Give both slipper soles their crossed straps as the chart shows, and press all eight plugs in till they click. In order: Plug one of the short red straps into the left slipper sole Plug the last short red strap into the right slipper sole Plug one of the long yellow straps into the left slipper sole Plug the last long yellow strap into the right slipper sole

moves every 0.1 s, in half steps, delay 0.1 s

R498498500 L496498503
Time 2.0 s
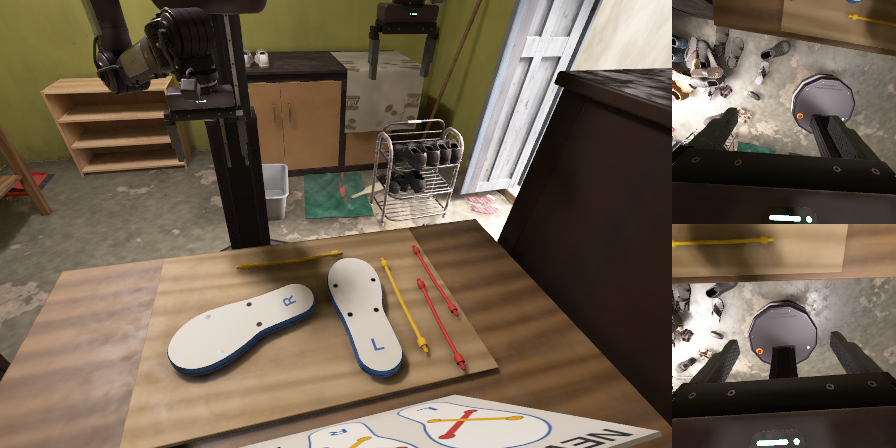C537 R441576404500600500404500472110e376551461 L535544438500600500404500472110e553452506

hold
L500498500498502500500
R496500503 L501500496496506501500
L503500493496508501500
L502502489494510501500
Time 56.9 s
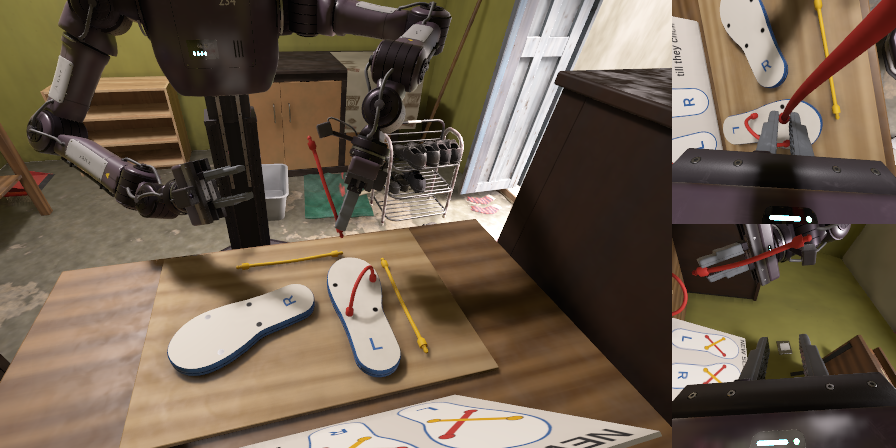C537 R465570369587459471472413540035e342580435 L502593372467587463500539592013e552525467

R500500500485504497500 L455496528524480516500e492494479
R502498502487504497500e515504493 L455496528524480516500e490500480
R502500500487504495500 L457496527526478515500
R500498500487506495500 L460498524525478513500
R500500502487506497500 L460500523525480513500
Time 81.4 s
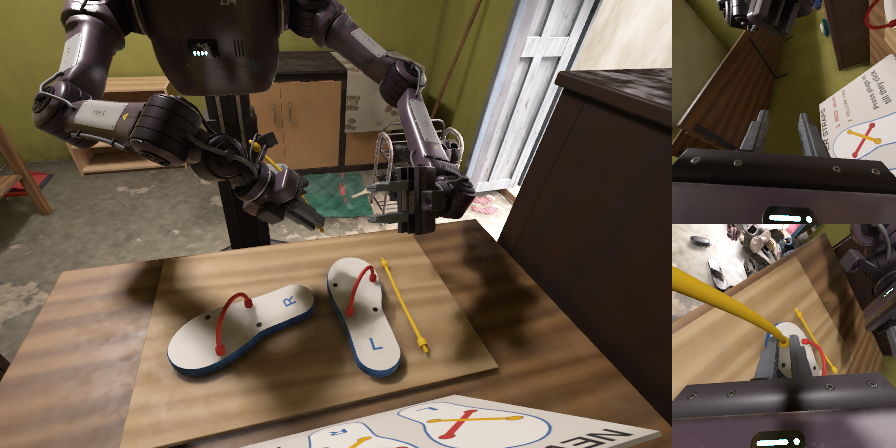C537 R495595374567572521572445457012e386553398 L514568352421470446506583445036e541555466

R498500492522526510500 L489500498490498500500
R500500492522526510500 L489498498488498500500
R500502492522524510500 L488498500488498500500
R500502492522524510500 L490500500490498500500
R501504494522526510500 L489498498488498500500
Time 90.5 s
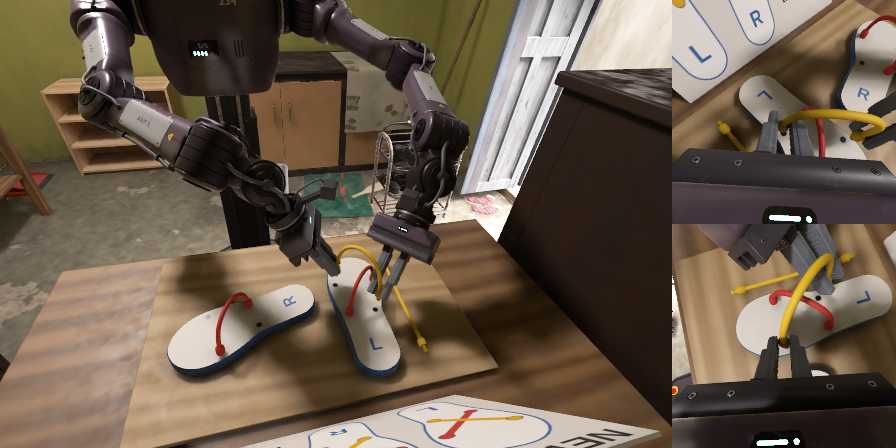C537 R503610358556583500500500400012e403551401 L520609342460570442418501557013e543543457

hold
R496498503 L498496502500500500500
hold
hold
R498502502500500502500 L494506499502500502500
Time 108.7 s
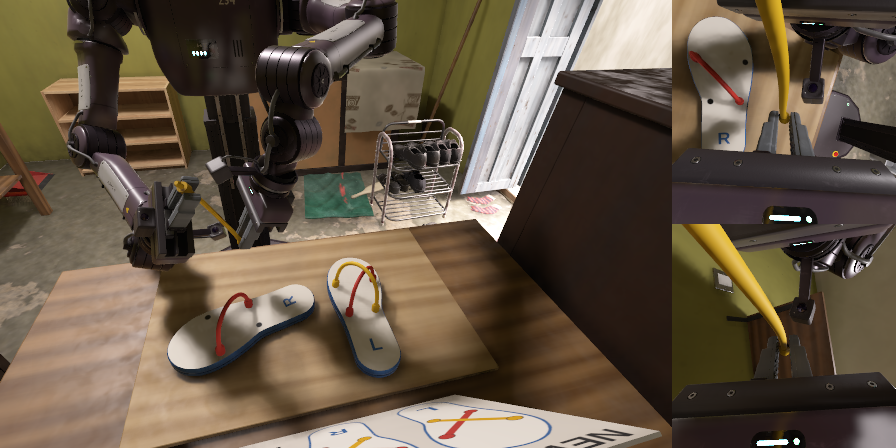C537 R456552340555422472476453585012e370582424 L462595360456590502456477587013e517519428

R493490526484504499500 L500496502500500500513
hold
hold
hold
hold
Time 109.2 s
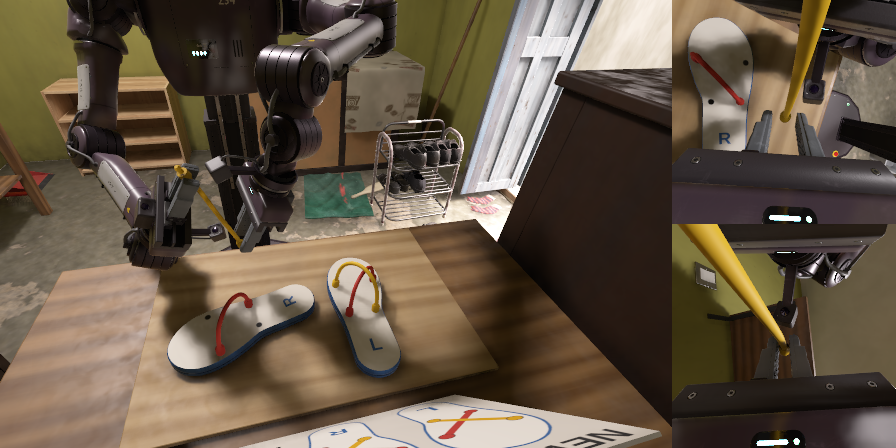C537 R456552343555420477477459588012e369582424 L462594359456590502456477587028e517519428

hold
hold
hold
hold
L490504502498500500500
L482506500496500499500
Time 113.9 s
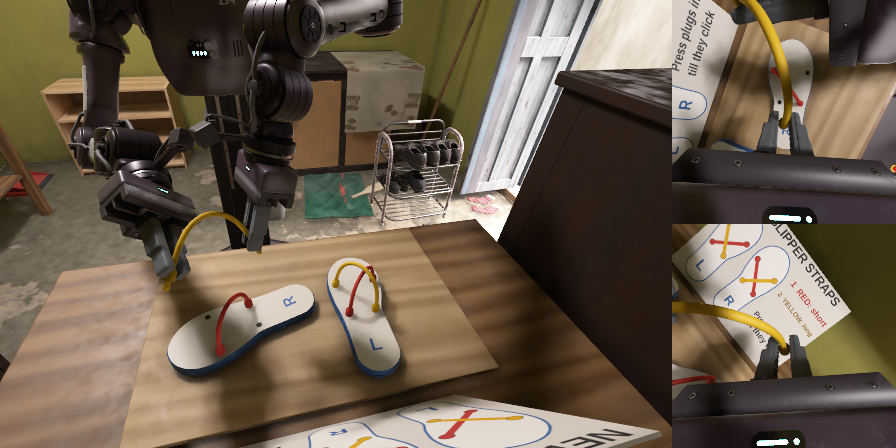C537 R454573318548535420454432443012e372584427 L471583342477593470449515585012e520512430

R491536516533510493500 L506514489489498506500
R491536518533512491500 L504516489491498508500
R492538520531514490500 L502520489492498512500
R492540522530514488500 L502524489493496514500
R493540524528516486500 L500526490493496514500
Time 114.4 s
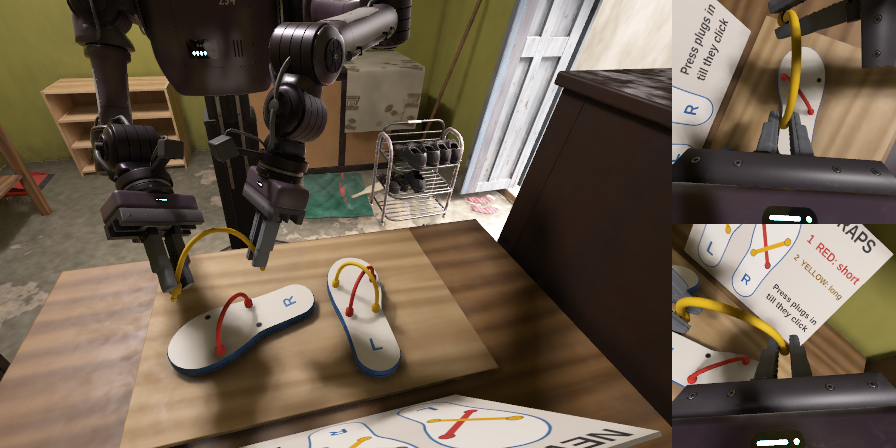C537 R452584323543555429442456431012e380587431 L473588338471588462446518582012e525518433

R493540526526518487500 L498528490495496515500
R493540526523518485500 L496530491497496517500
R495542527523520483500 L494532491499496516500
R496542529521524483500 L493536493501496516500
R496546531519526484500 L491542494504496518500
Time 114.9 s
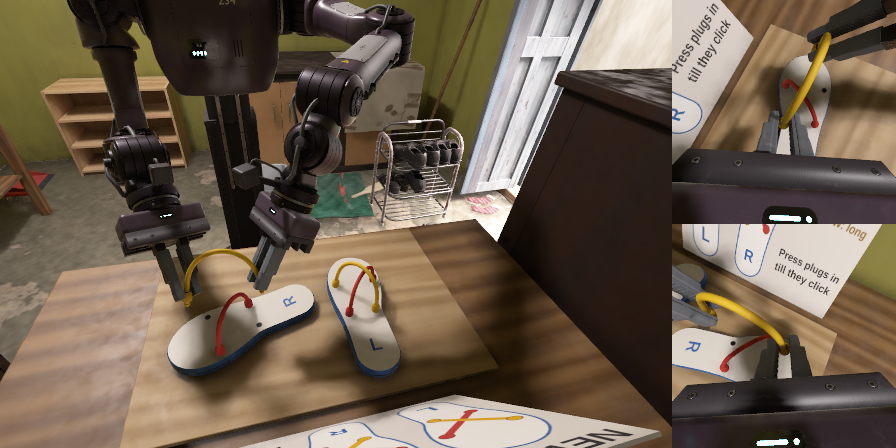C537 R450596329539566436425483436012e385589439 L472597335459581458440511580012e525527434

R496552531515526485500 L489548494504496518500e477532488
R498554531511524485500 L487552497505498515500
R496544521506516491500 L492542500504498509500
R498530513503508495500 L495528503
R499514506 L496512503
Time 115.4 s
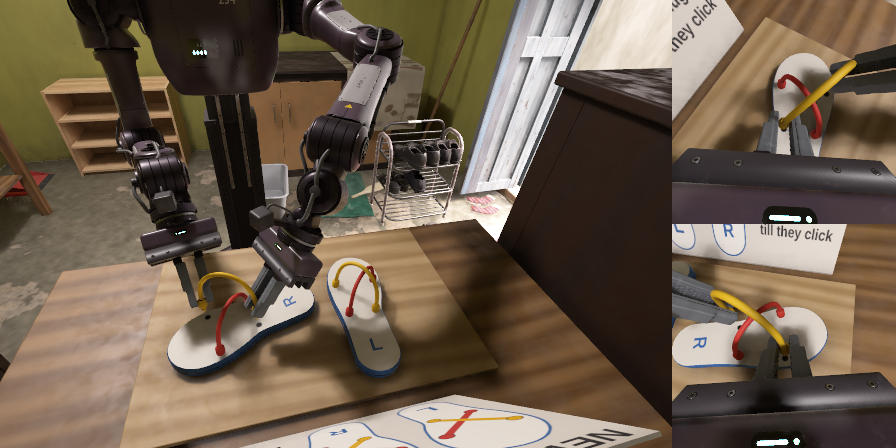C537 R449609336534569436412499452012e382591446 L470609333450577460438500578012e521534433

hold
R498498502500500500500
hold
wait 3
R498502502500500498500 L499504506503500495500
R498506502499500496500 L500510508506500489500
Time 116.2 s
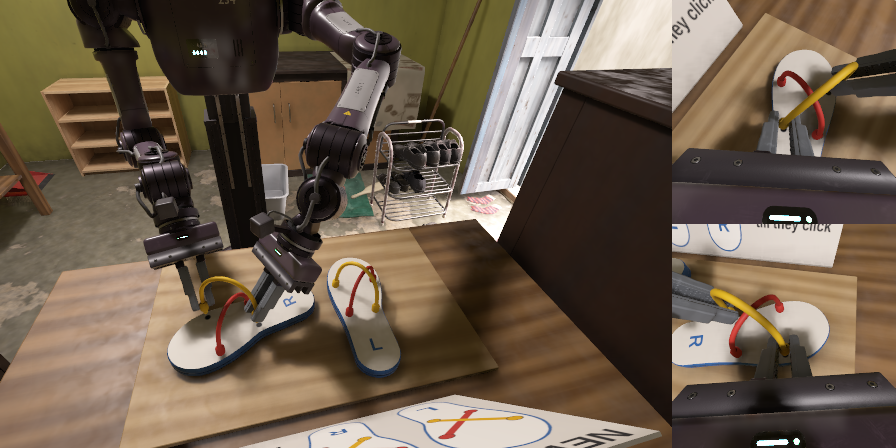C537 R449610336534569436412500453012e382591446 L470611333451578460438501578012e520534432

R498510502 L499512504
R500510502 L498510502
R500510502 L499510504
R501510504 L501510504
R499510504 L498510502
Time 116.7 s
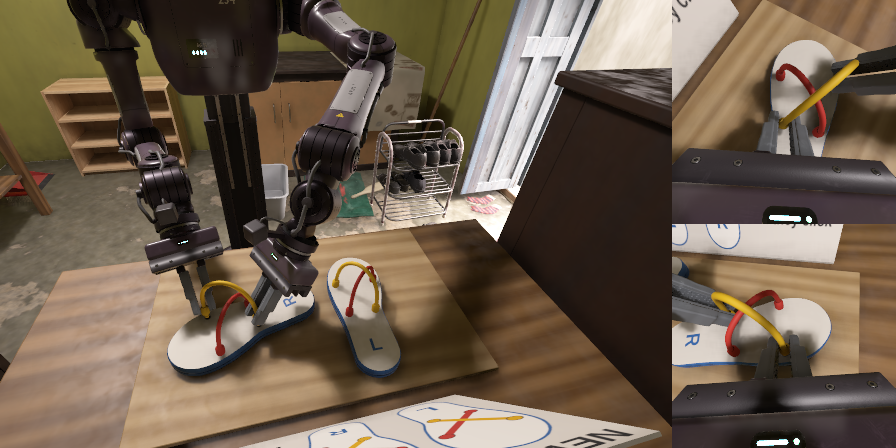C537 R449613336535568436412501453012e382592448 L470614334454581462438502578012e518535431

R498512502 L498512502
R498518502 L498518502
R498522502 L498522502
R498526502 L498526502
R498530502 L498530502
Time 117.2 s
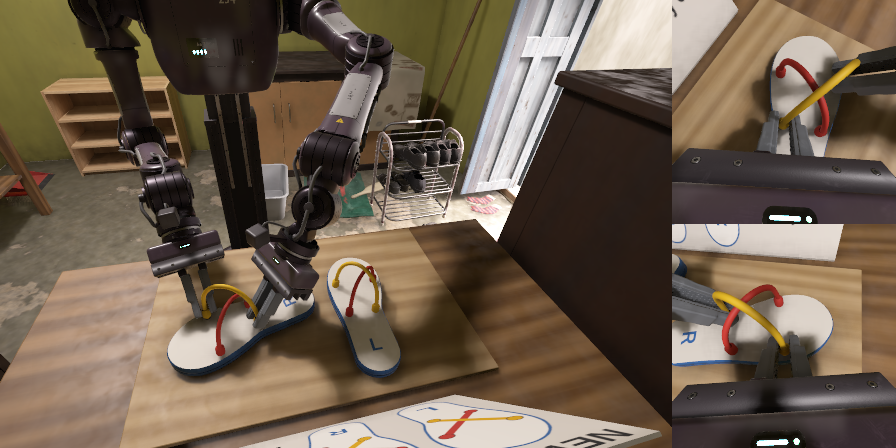C537 R449615337536567435412501453012e382592448 L470616334454580461438502578013e517536431

hold
hold
R498512502 L499510504
R498502502 L499502504
R498500502 L499500504
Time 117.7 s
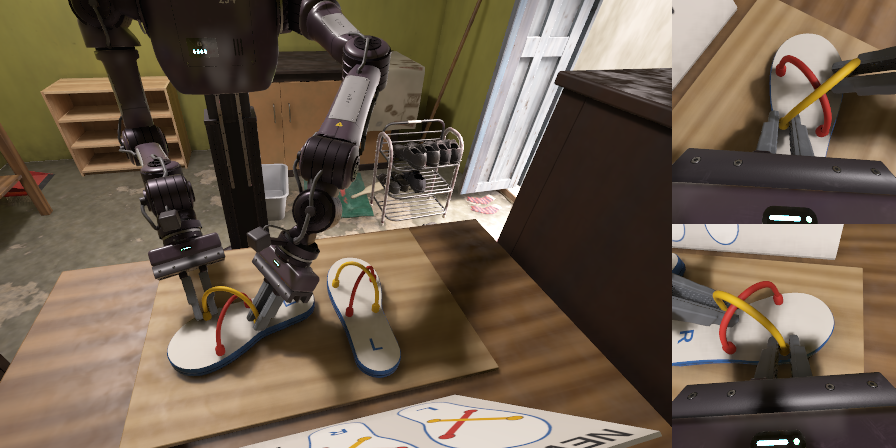C537 R450616336535568436412501453012e382592448 L470617334454580462438502578013e517537431

hold
hold
R499500504500500500514 L499500504500500498514
R499500504500500500513
hold
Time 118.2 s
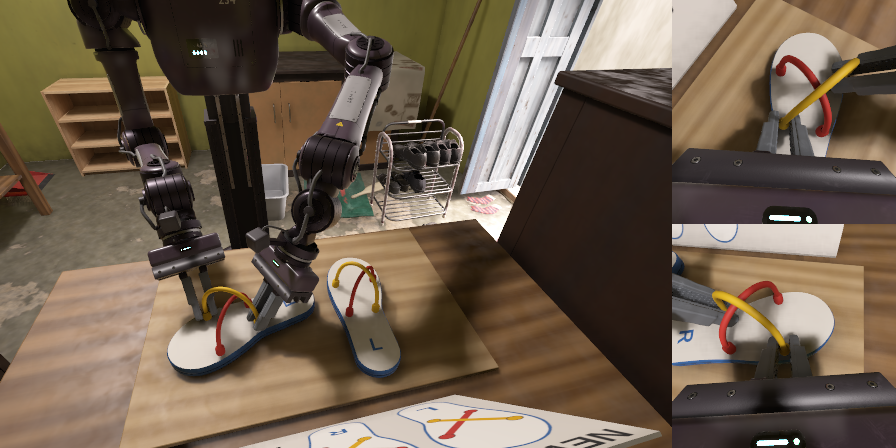C537 R450616336535568436412501453012e382592448 L470617334454580462438502578013e517536431

hold
hold
L498498502
R494490509 L504490507
R486478523 L516474517
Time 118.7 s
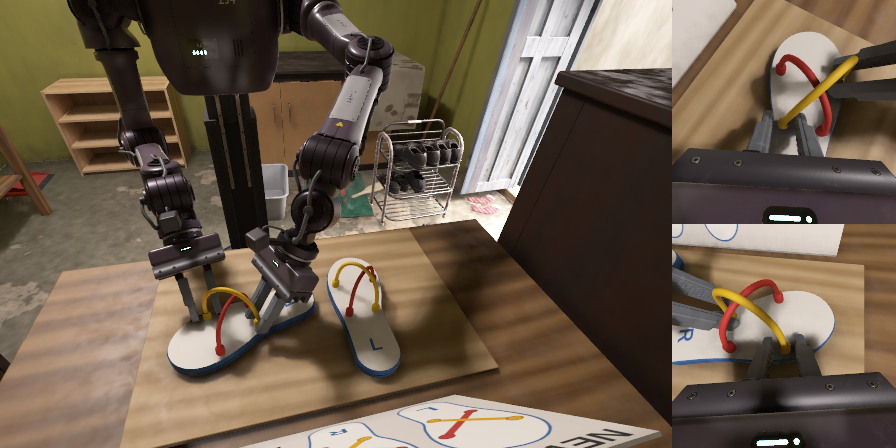C537 R449616337535568436412501453025e381592449 L470617334455581462438502578027e518536431

R478460541 L530452527
R472444555 L540436535
R471434557500500500534 L540426537500500500533e553458528
R470430555 L538422535e546456527
R472428551 L535422532
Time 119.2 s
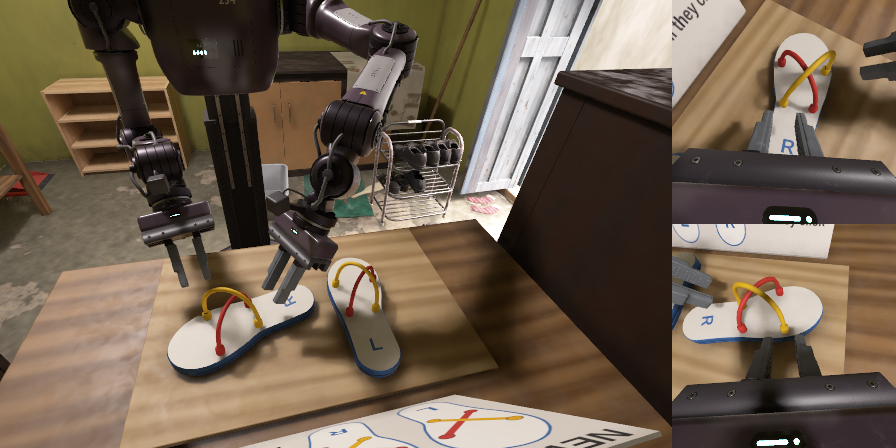C537 R443603349535568436412501452025e375594457 L479602342455581461438503578027e533527440

R473424548 L535422530
R476430544 L530428529
R481442535 L523440524
R486462523 L515462515
R492484510 L505484505
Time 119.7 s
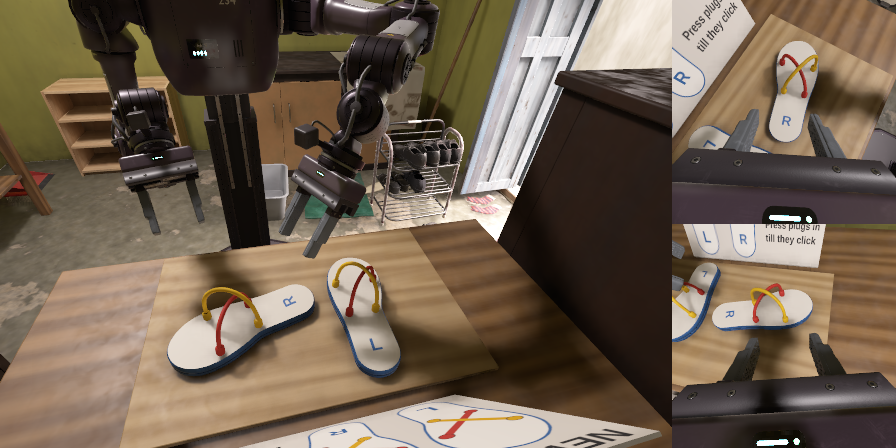C537 R436585361535568436412501452059e371594459 L488583349455581461438503578060e541520448

hold
hold
hold
hold
hold
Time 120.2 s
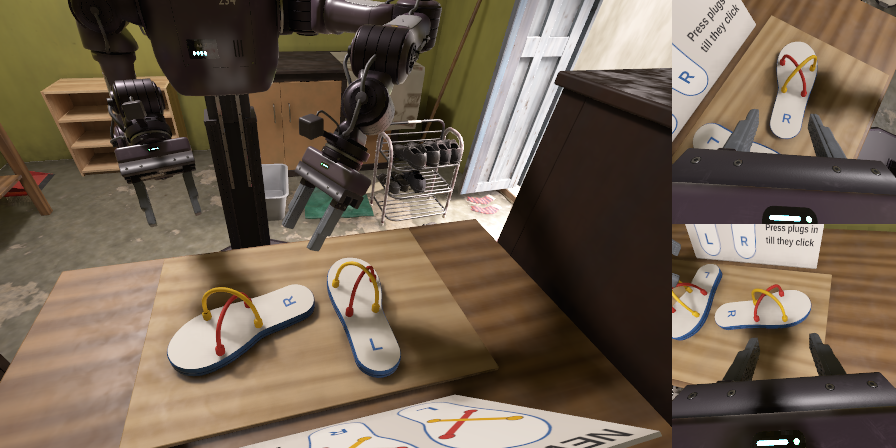C537 R436584361535569436412501452059e371594459 L488582349455581462438502578060e541520448

L498498502
hold
hold
hold
hold
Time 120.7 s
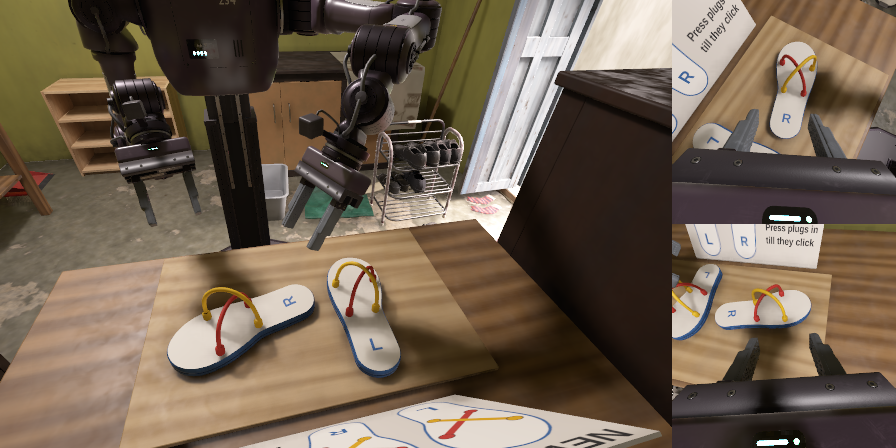C537 R436584361535569436412501452059e371594459 L488582349455581462438502578060e541520448

hold
hold
hold
hold
hold
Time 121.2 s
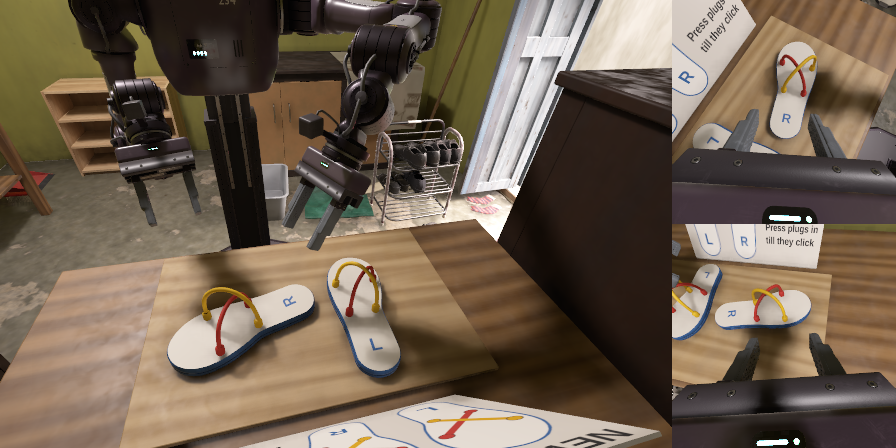C537 R436584361535569436412501453059e371594459 L488582349455581462438502578060e541520448

done
